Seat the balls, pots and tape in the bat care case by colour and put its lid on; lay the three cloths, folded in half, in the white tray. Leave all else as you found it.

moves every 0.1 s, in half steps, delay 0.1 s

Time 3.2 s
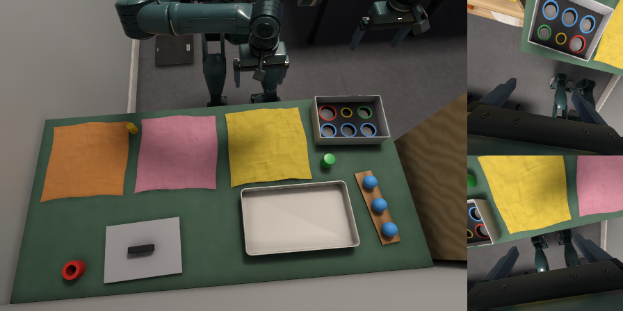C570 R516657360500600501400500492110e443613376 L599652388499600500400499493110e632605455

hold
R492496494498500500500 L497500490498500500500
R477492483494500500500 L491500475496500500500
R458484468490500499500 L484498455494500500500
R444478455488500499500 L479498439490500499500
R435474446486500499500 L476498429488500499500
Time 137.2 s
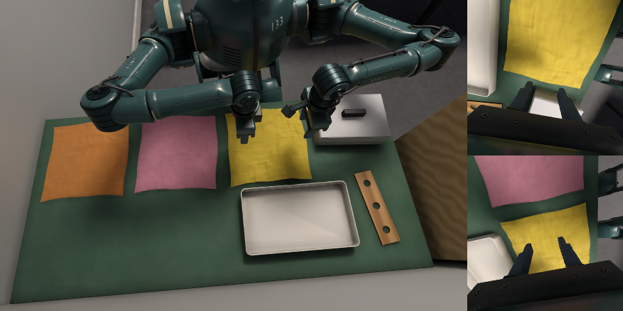C570 R504675329500600500493500600050e429622321 L548674333500600500492500600051e618627362

hold
hold
hold
R500514500 L500514500
R500530500 L500532500
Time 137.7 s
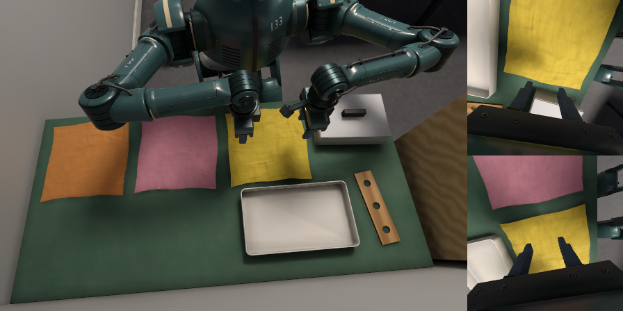C570 R504675329500600500493500600050e429622322 L548674333500600500492500600051e618627362

R498548500 L500552500
R498560500 L500564502
R498568500 L498570502500500498500
R500566500 L498568502
R498560502 L498562500
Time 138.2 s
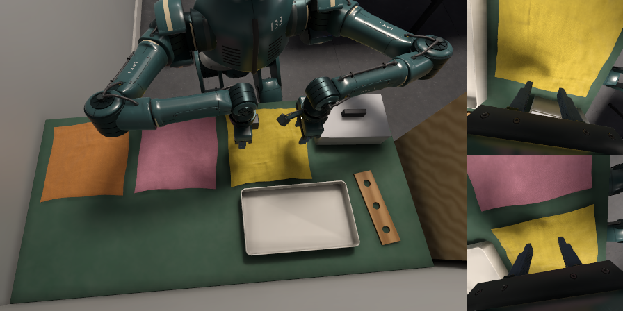C570 R503685329500600500493500600050e429628320 L548685333499600500492500600051e619634361

R498550502 L500552500
R500536500 L500540500e502510500
R500524500 L500526502e500504500
R500512500e500500500 L500512500e500504498
L500504500
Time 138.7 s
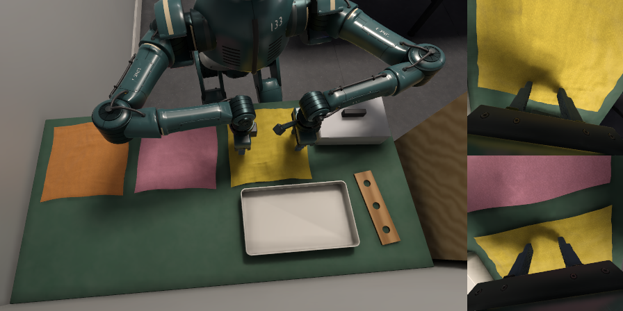C570 R503698330500600500493500600050e429635319 L548699334500600500492500600051e619639360

hold
hold
hold
R500502500 L500502500
R500504500 L500504500
R500506500 L500506500
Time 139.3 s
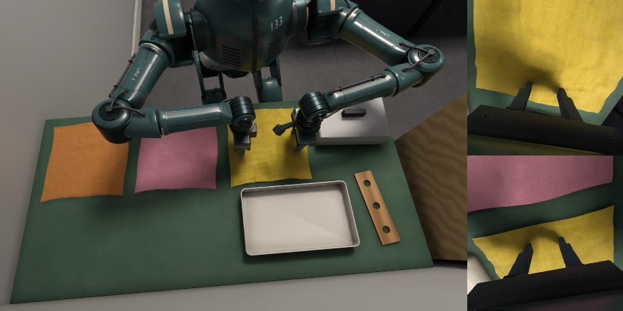C570 R503700330500600500493500600050e429634319 L548700334500600500492500600051e619640360

R500506500 L500506500
R500506500 L500506500
R500506500 L500506500
R500506500 L500506500
R500506500 L500508500
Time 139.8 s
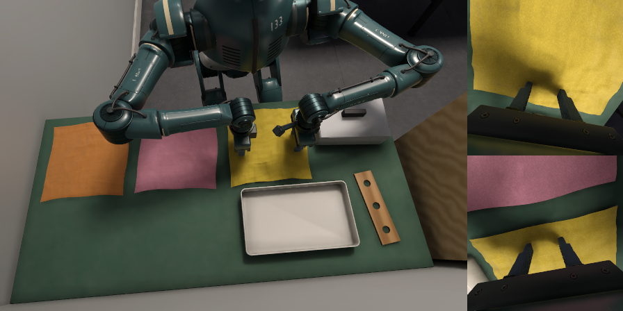C570 R503701330500600500493500600050e429635319 L548701334500600500492500600051e619640360

R500506500
R500506500
L500506500
R500506500500500500494 L500506500500500500490
L500506500500500500490
R500506496498500500496
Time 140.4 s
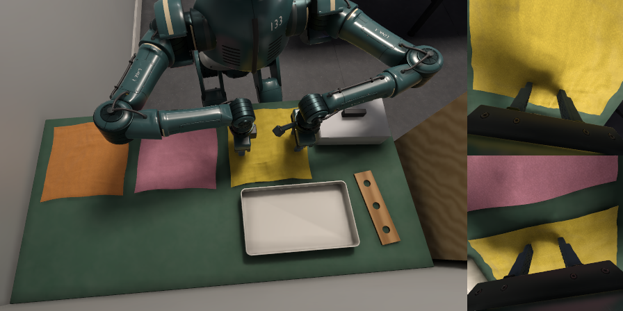C570 R503702330500600500493500600050e429635319 L548701334500600500492500600049e619640360

R500504496 L500506498500500500503
R500504496498500500490 L500506498500500500495
L500506500500502500490
R498504496500500500503 L500506500498500500494
L502506500500500500504
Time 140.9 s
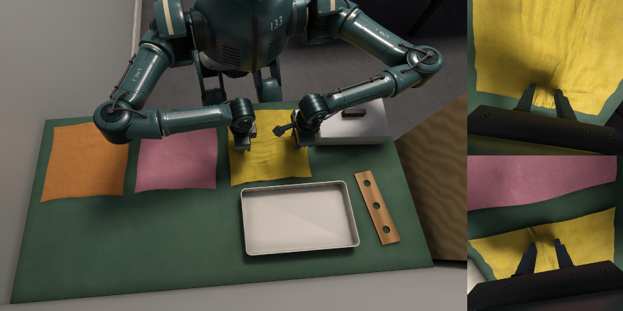C570 R503702330500600500492500600034e429635319 L548701334500600500492500600035e619641360

R500506498500500500492 L502506500500500500497
R500506500498500500490 L500506502
R498506498498500500493
R498504496500500500504
hold
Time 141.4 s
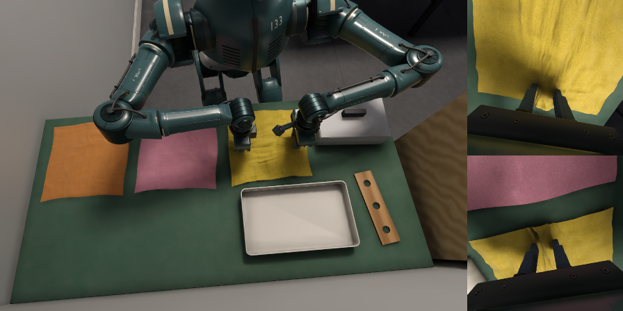C570 R503702330500600500492500600029e429636319 L548701334500600500492500600032e619641360

hold
R500506500
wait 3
R498506500500500500490 L502506498500500500490
R498506500500500500490 L502506498500500500490
R498506500500500500490 L500506498500500500493
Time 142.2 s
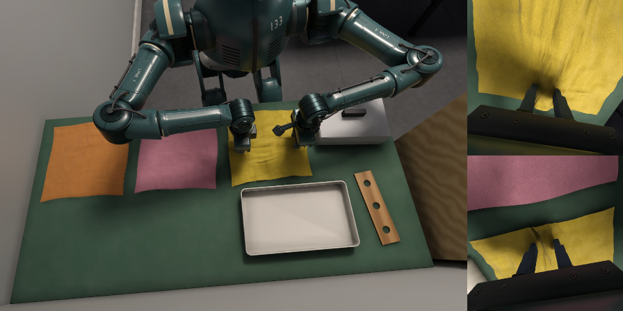C570 R503702330500600501492499600027e429636319 L548701334500600500492500600026e619641360

R500504498498500500503 L500506498500500498504
R500506498498500500496 L500506500500500498495
L500506502500500500490
R500506500500500502490
L502506498500500500503
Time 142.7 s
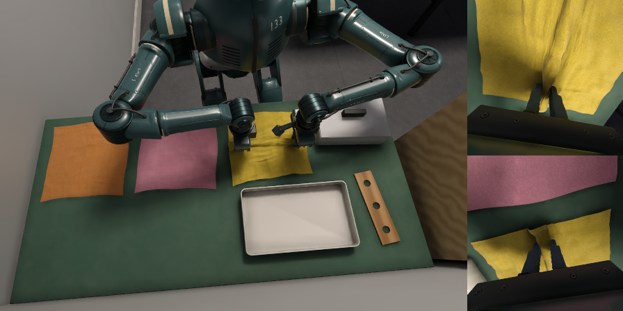C570 R503702330500600500492500600016e429636319 L548701334500600500492500600017e619641360

R500504496500500500497 L502506498500500500496
hold
hold
R498506498
R498506498498500500493 L500506498500500500494
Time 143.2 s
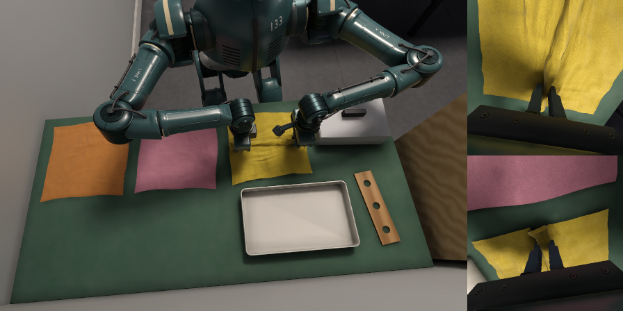C570 R503702330500600500492500600013e429636319 L548701334500600500492500600014e619641360

R500506498500500500493
L502508498500500498495
hold
L502506500
L502506500500500500500
hold
R500504498
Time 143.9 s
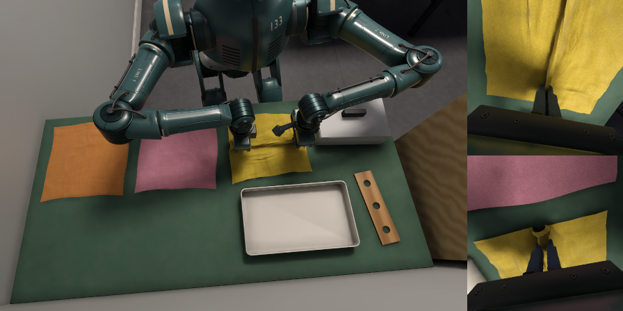C570 R503702330500600501492499600008e429636319 L548701334500600500492500600003e619641360

hold
hold
hold
R500506498 L502508500
hold
hold
L502506500
hold
hold
R500504498
hold
L502508500
R500506498
L502506500
hold
hold
R500504498
L502508500
hold
R500506498 L502506500
hold
hold
hold
L502508500
R500504498
hold
R500506498 L502506500
hold
hold
hold
R500504498
L502508500
hold
R500506498
L502506500
hold
hold
hold
R500504498 L502508500
hold
hold
R500506498 L502506500
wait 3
L502508500
R500504498
hold
L502506500
R500506498
hold
hold
R500500498 L502502500
R500496498 L500496500
R500486498 L500488500
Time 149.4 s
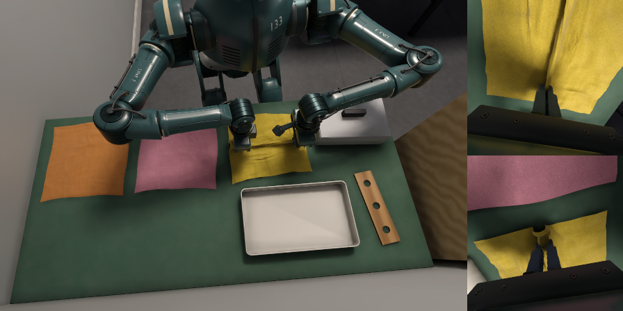C570 R503701330500600501492499600008e429636319 L548701334500600500492500600003e619641360

R500478500 L500482500
R500476500 L500478500
R500478500 L500478500
R500480500 L500480500
R500484500 L498484500
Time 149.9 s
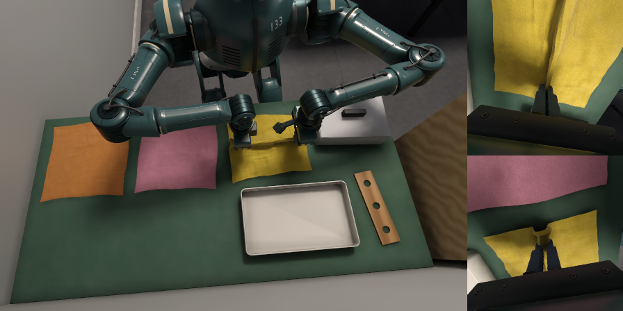C570 R503696330500600500492500600008e429633319 L548696334500600500492500600003e619639360

R500488500 L500490500
R500492500 L500494500
L500496500
hold
hold
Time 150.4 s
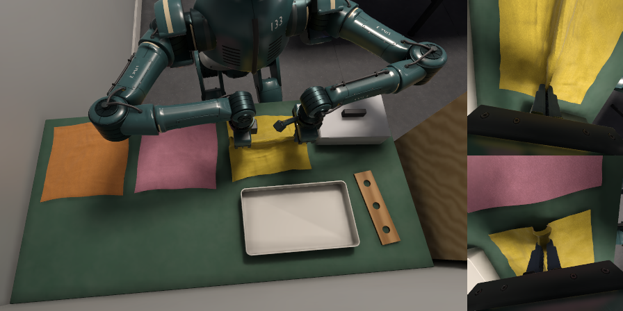C570 R503694330500600500492500600008e429632319 L548694334500600500492500600003e619637360

hold
R500492500 L500492500
R500480500 L500482500
R500468500 L500468500
R500462500 L500462500
R500458500 L498458500
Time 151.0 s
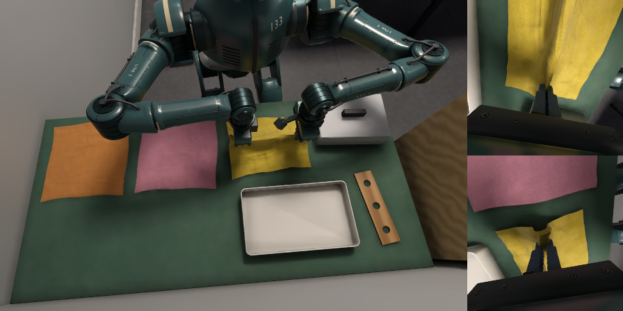C570 R503689330500600500492500600008e428630320 L548689334500600500492500600003e618636360

R500456500 L498456500
R500458502 L500456500
R500456502 L500456502
R500458500 L498456502e498472504
R500456500 L498456500
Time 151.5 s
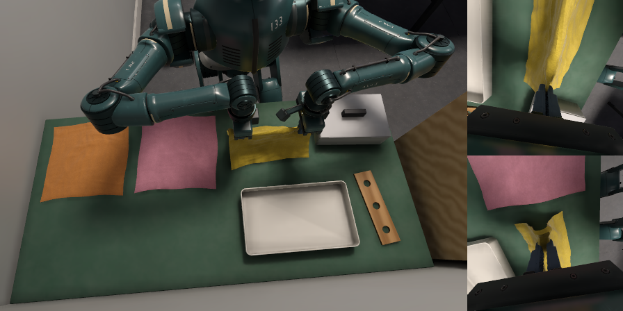C570 R503678330500600500492500600008e428625321 L547678334500600500492500600003e618631360

R500458500 L500458498
R500458498 L500458498
R502462492e504476506 L502460494
R503466488 L503464488
R505470480 L505472480500500502500
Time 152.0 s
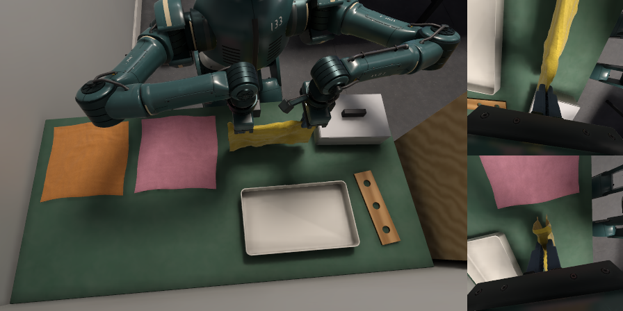C570 R504667329500600500492500600008e428620322 L548667333501600500492500600003e617624361

R505474474 L507476472
R508478468 L510480466
R510482464 L510482464
R510484460 L508482462
R510484460 L510482462
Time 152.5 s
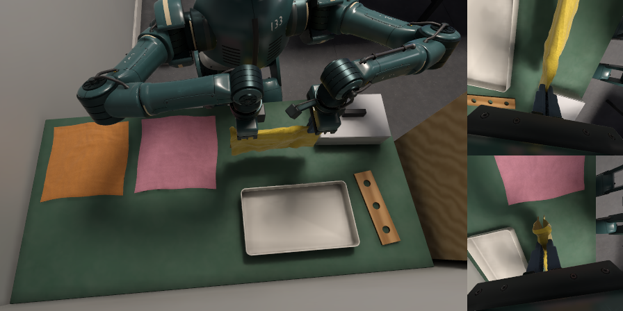C570 R505661321500600501492499600008e430617322 L549661325500600500492500600003e615623360

R508486466 L510486466
R507488472 L507488472
R505490480498500500500 L505490478
R505492486 L503492486
R502496492 L502498492
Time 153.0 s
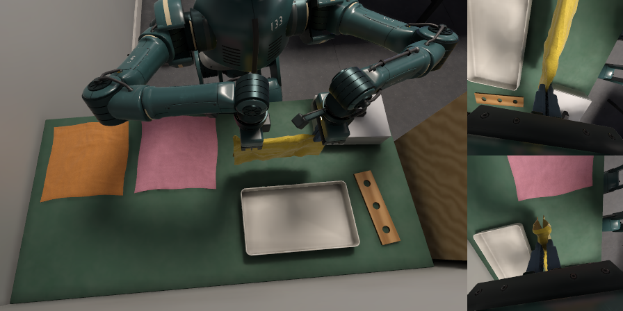C570 R507658314500600500492500600008e434617322 L551658318500600500492500600003e613622358

hold
L500500500
hold
hold
hold
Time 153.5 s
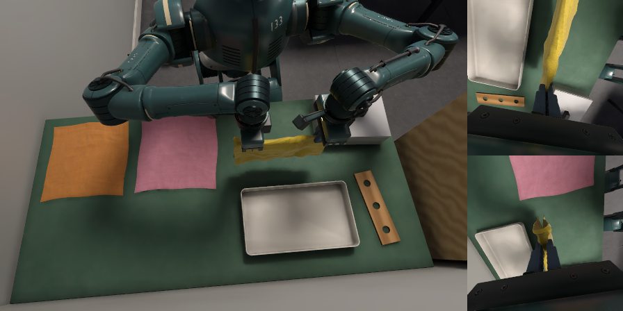C570 R508657313500600500492500600008e434617322 L551657317500600500492500600003e612622358

hold
hold
hold
hold
R503500486498500500500 L505500486498500500500
R508500468494500500500 L510500468494500500500
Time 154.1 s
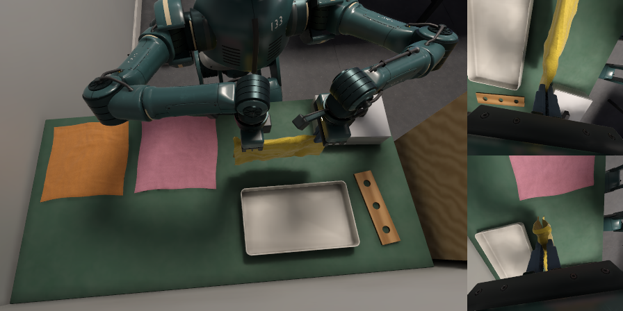C570 R508657313500600500492500600008e434617322 L552657317500600500492500600003e612622358

R515500449488500499500 L515502449488500499500e494496498
R519500437486500499500 L517502437486500497500e492496496
R522500431484500499500 L522500431484500497500e490498493
R520500431484500499500 L522500429484500499500
R520500429482500499500 L522500429482500499500
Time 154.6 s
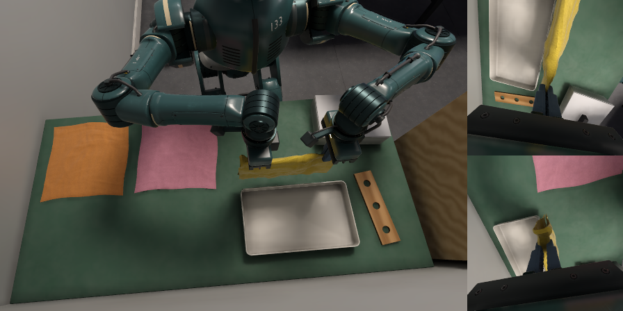C570 R512657298501599489492511599008e439617321 L556658302501599489493511599003e610621357

R520498429482500497500 L522500429482500497500
R520500431484500497500 L520500429482500497500
R520500431484500499500 L520500431484500499500
R522500429484500499500e530494500 L522500431484500499500
R522500429484500499500e530496500 L522500429484500499500
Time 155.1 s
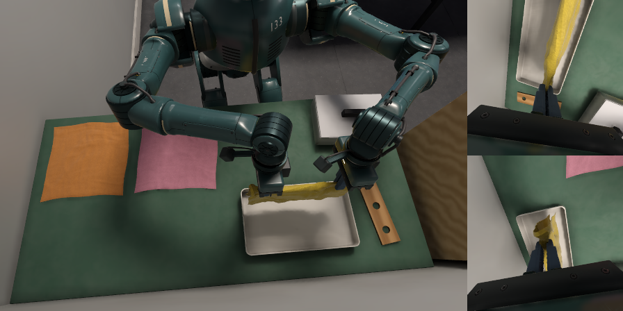C570 R516657281502597476492524597008e446617320 L560658285502597476493524597003e607623354

R520498429482500499500 L520498429482500499500
R518500429482500499500 L518500429482500497500
R514504431484500497500 L516504431484500497500
R510508430486500497500 L512508431486500499500e469504480
R506512430488502497500 L508512428486500499500e465506480
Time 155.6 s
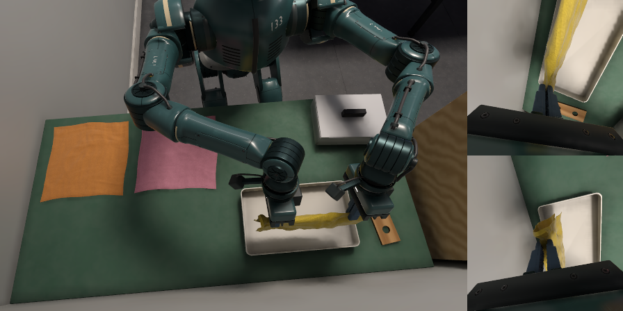C570 R521658263503593462493538592008e454618319 L565658266503593463493537593003e602625350

R505516436490500499500 L508516434488498499500
R504524454492500500500 L504524454492498500500
R503530476 L503528476494500500500
R500528492 L500526492
R500522498498500500500 L500522498
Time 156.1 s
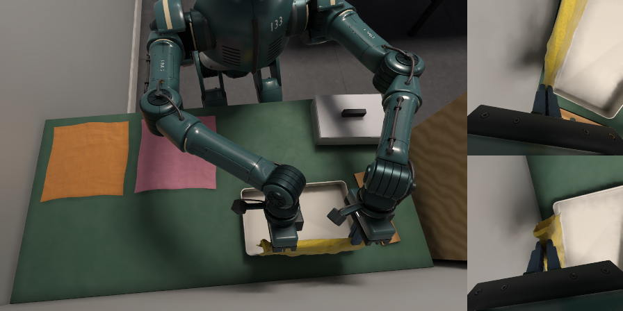C570 R523663249503589455493545589008e460622318 L567663253503589455493545589003e595628345

R500512500 L500514500
R500504500
hold
hold
hold
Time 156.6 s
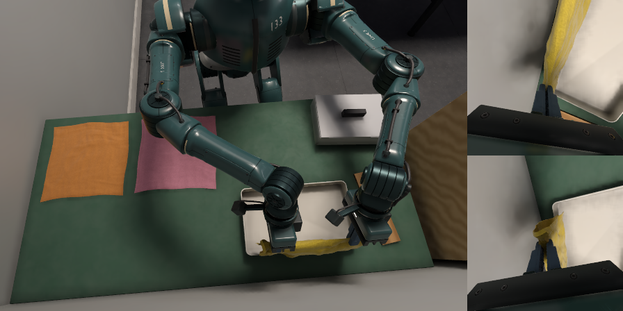C570 R523666249503589455493546589008e460624318 L567666252503589455493545589003e596629345

L500500500
R500506502 L500504500
R500512502 L500510500
R500518504 L500518504
R500522506 L500524506500500498500
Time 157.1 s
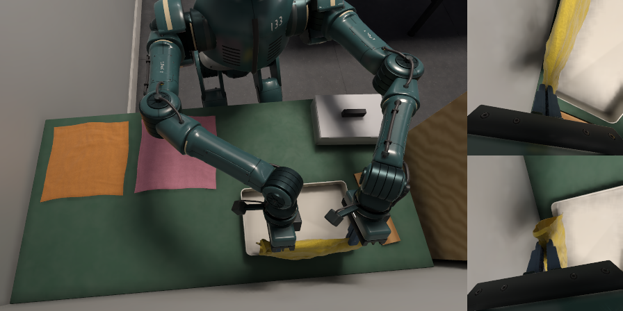C570 R523668249503589455493546589008e459624318 L567668253503589455493545589003e596630345

R499524512 L501524512
R497520516 L499522516
R497518518 L499518518
R499518518 L499518518
R499520518502500500500 L499518518
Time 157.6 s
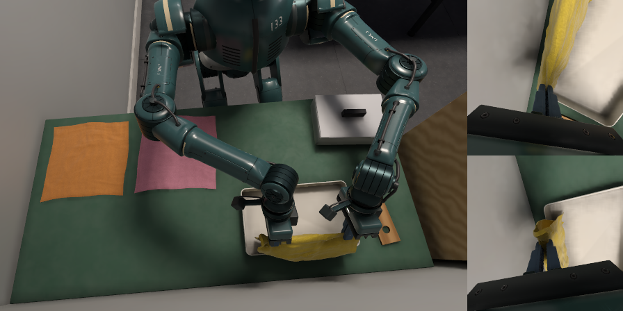C570 R522673253503589455493546589008e456626317 L566673256504589455494545589003e600633347

R497520520 L499520520502500500500
R497520522 L499520520e516500509
R497518520502500500500 L499518520
R499518520 L499516520
R499518520 L499520520502500500500
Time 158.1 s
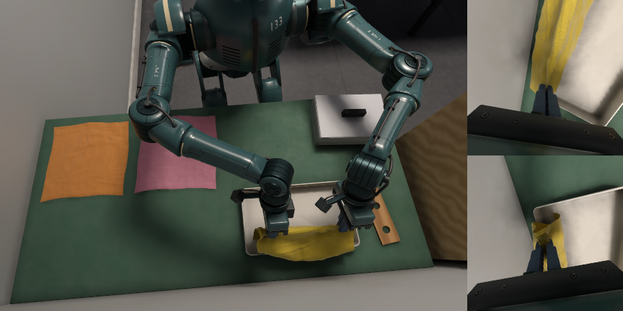C570 R522678258504590456493544589008e453627316 L566678262504589455494545589003e604633349

R499520520 L499520520
R497518518 L499518520
R497516518502500500500 L499516516
R499514516 L499514514
R499510510 L499510510
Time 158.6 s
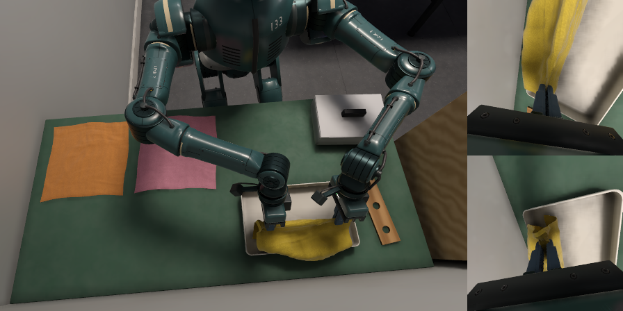C570 R521683263504590456493544590008e450629316 L566683266504590456493544590003e608636351

R500508506 L500506508
L500504504
hold
hold
hold
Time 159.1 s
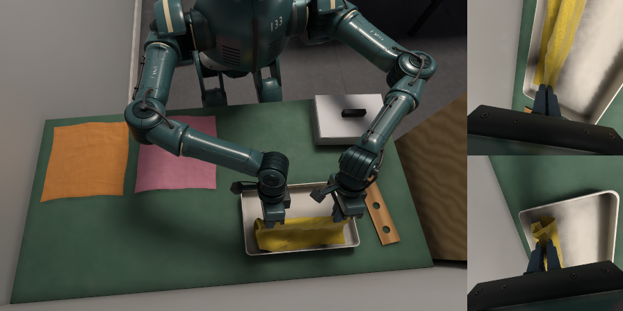C570 R521684264504590457493544590008e450629316 L566684268504590456493544590003e609636352

hold
R500502506 L500502504
R499506512 L499506510502500500500
R497510518 L499512516
R497514520 L497516520
R497516522502502500500 L497516522
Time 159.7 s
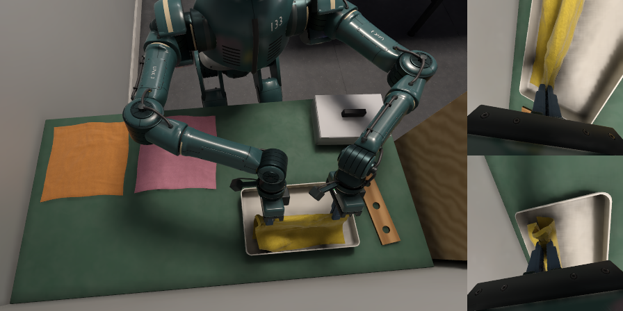C570 R521685267504590457493544590008e449629316 L565686270504590457493543590003e610637353

R497516524 L497516524502500500500
R497516524502500500500 L499516524
R497516524 L499518522
R499518522502500500500 L499518520502500502500
R499520522 L499520520
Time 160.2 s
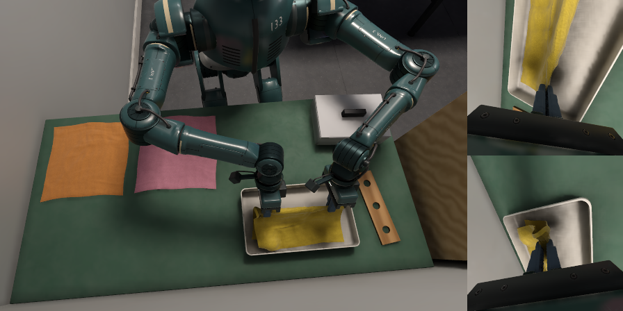C570 R520690273503591458493542590008e446631316 L565690276503591458493542591003e614639355

R499520520502500502500 L497520522502500500500
R497518520 L497518520
R499518518502500500500 L499516518
R499516516 L499514516
R499510512 L499510510
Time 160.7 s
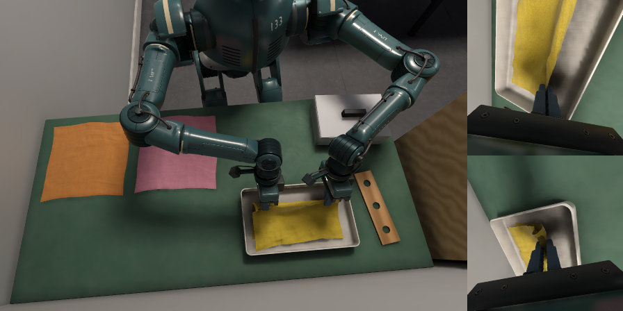C570 R520695278503591459494541591008e445632316 L564695281503591459493541591003e616641357

R500506508 L500508506502500500500
L500504504
R500502500
hold
hold
R500500504502500500500 L500500500
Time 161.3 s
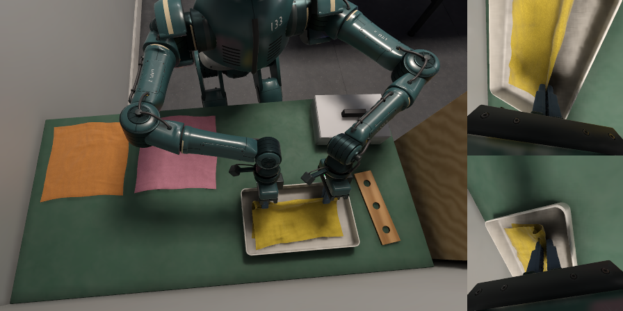C570 R520696279503591459494541591008e445633316 L564696283503592460493540591003e617641358

R500502508504500500500 L500502502502500500500e500494500
R499502510506500500500 L500504504504500500500e496492498
R500502508506500500500e502500500 L500504506504500500500
R498504508506500500500e502498500 L500502506504500500500
R500498508504498500500 L500498504504500500500
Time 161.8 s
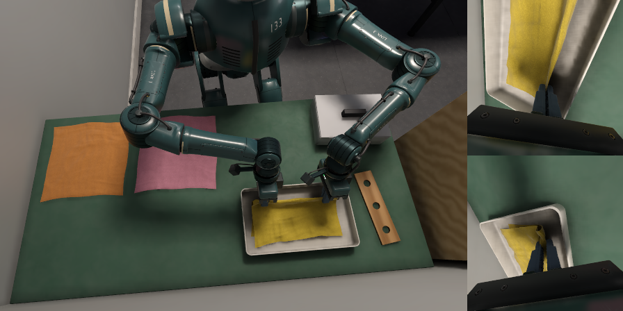C570 R520696281503593463493537593008e445634316 L564696284503593462493538592003e616640358

R499506510506498500500 L500506506506500500500
R500504508506500500500 L500504504504500500500
L500500502502500500500
hold
hold
hold
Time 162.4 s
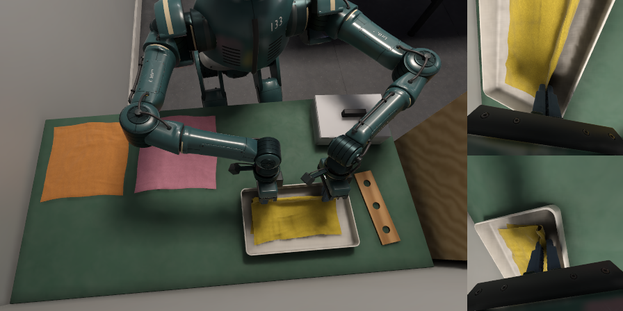C570 R520697283503594466493534594008e445633316 L564697285503594465493535594003e616640357

R500500500500500500512 L502500500500500500518
hold
hold
hold
hold
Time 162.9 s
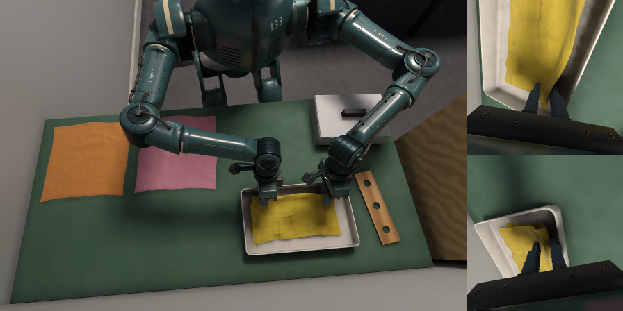C570 R520697283503594466493534594020e445633316 L564697285503594465493535594021e616640357

hold
R500492502 L498494502
R500484502 L498486504
R500476504 L500476506
R500470504500500500530 L500472508500500500530
R500468502502500500500 L500470506502500500500
R498468498504500500500 L500468502504500500500
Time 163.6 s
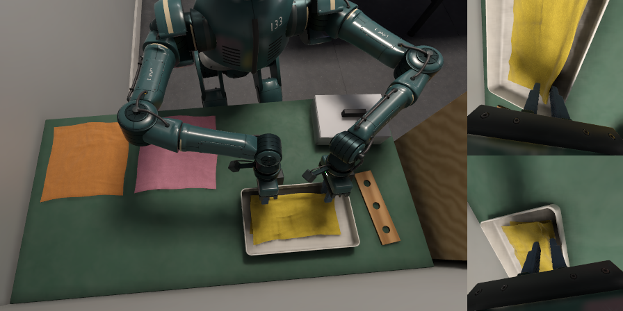C570 R520693284503594466493534594020e445631316 L564693286503594465493535594026e617638358

R498470492508500500500 L500468496510500501500
R499472488512500503500 L498470492514500501500
R499472486514500503500 L499470490514500503500
R499472486514500501500 L499472490514500503500
R501474488512500501500 L501476490514500501500
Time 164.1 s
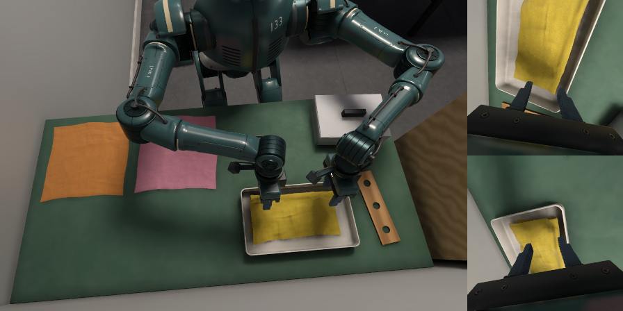C570 R519685282502597474493526596050e446628317 L564685285502596474493527596051e614634356

R501478490510500501500 L501480490512500501500
R500486492508500500500 L500484494508500500500
R498490496 L498488496504500500500
L500494498
R500498498
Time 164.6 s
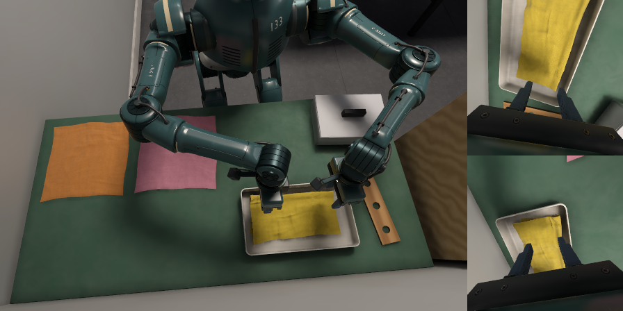C570 R519680279501598482493518598050e448627317 L564680283501598482493518598051e609632352

hold
hold
R498506500502500500460
R496514498504500500460
R492524496504500500460
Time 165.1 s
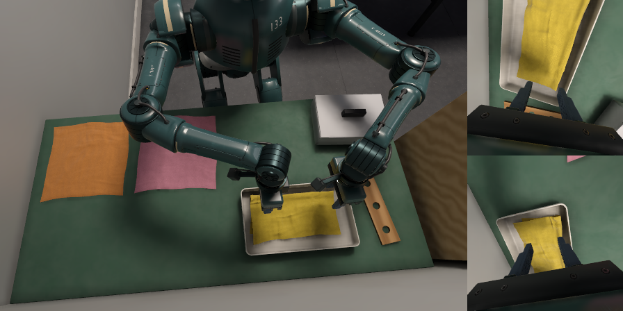C570 R519680279501598482493518598049e448627317 L564680283501598482492518598051e609632352

R490528493504500500464
R490530493504500500500
R492532494504500500500
R492532494504500500500
R490532493504500500500
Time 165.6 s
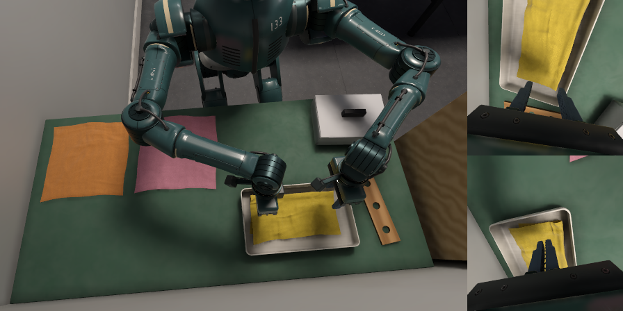C570 R517687278501599486493514599000e448631316 L564680283501598482492518598051e609632352

R490530493504500500500
R490530493504500500500
R492526496504500500500
R492524496504500500500
R494516496
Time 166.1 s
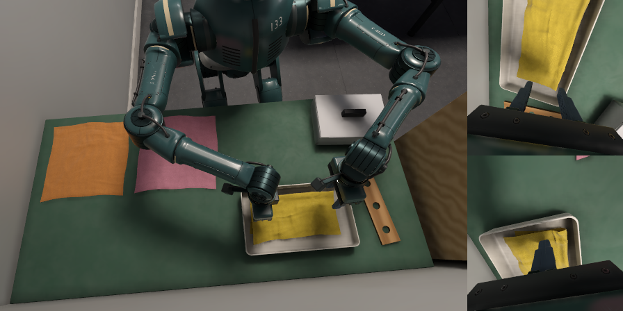C570 R515695276501599490492510599000e447636315 L564680283501598482492518598051e609632352

R496512498502500500500
hold
hold
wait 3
R502498500
hold
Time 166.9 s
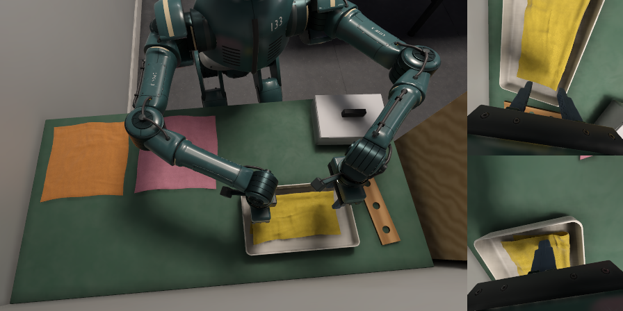C570 R514698276501600492492508599000e447637315 L564680283501598482492518598051e609632352

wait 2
R500502500
hold
R500502500
R500502500
R500504500
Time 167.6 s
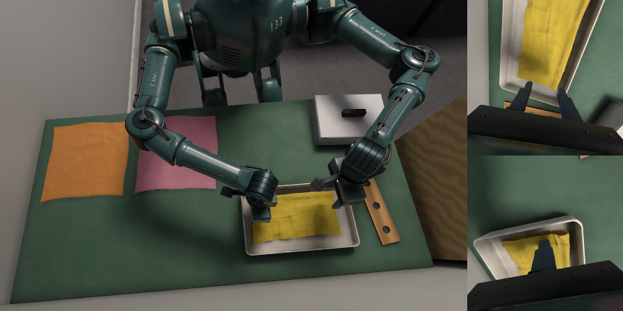C570 R514698276501600492492509599000e447637315 L564680283501598482492518598051e609632352

hold
R500502500
R500502500
hold
R500502498
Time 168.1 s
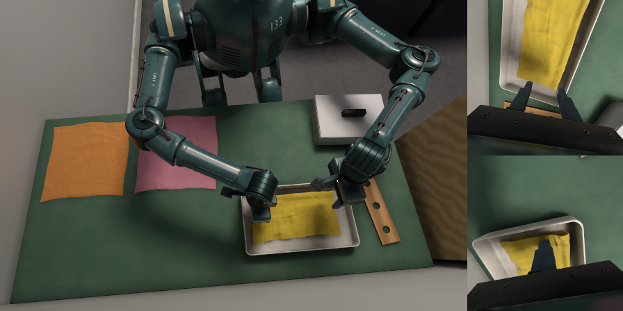C570 R514698276501600492492509599000e447638315 L564680283501598482492518598051e609632352

R500502500
R500502504
R500502508
R500502508
R500502506
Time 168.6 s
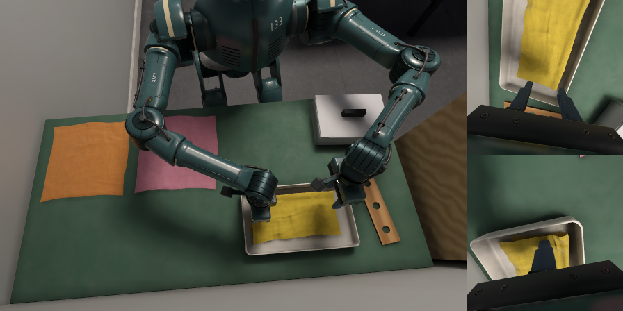C570 R514699277501600492492509599000e447638315 L564680283501598482492518598051e609632352

R500502506
R500502506
R498502506
R498502506
hold
